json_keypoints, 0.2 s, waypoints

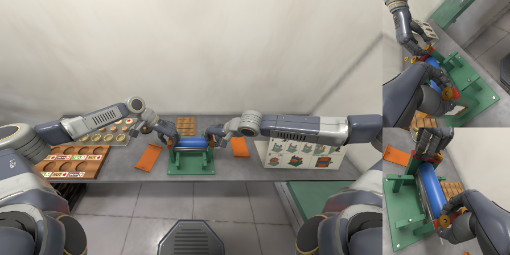R 471 -102 1019, 0 0 -100, 71 70 0, 22, tips 15 29 125, 24 65 126, 7 65 126, -10 40 66, -21 39 59. L 470 106 1019, 1 0 -100, 10 100 0, 21, tips 15 -29 125, 24 -64 126, 7 -66 126, -10 -40 66, -22 -39 59. Base. Head 0 48. Camera 113 0 1530, 67 0 -75, 0 -100 0
{"right": {"points": [471.0, -102.3, 1139.3, 456.0, -116.7, 1019.3, 485.6, -87.6, 1019.3], "thumb": [15.0, 28.8, 125.0], "index": [23.7, 65.3, 126.0], "middle": [6.6, 65.3, 126.0], "ring": [-10.0, 40.4, 65.9], "little": [-21.2, 39.0, 59.4]}, "left": {"points": [469.0, 105.6, 1138.9, 471.8, 126.2, 1019.0, 467.7, 85.3, 1018.9], "thumb": [15.2, -29.0, 124.9], "index": [24.3, -64.2, 125.9], "middle": [6.9, -65.9, 126.2], "ring": [-9.8, -40.4, 66.2], "little": [-21.8, -39.4, 59.3]}, "base": [0.0, 0.0, 0.000], "head": [0.002, 0.839]}

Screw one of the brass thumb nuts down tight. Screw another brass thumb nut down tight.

{"right": {"points": [469.7, -102.6, 1138.9, 460.3, -110.4, 1018.9, 478.8, -94.5, 1018.9], "thumb": [18.0, 52.8, 114.4], "index": [22.2, 51.6, 120.5], "middle": [5.6, 53.0, 119.5], "ring": [-10.0, 40.4, 62.9], "little": [-21.2, 38.9, 57.4]}, "left": {"points": [469.3, 106.4, 1138.3, 472.0, 118.7, 1018.3, 467.8, 94.4, 1018.3], "thumb": [16.7, -45.9, 118.8], "index": [22.7, -55.9, 122.8], "middle": [5.8, -54.9, 121.2], "ring": [-9.8, -40.4, 63.7], "little": [-20.7, -39.4, 57.3]}}
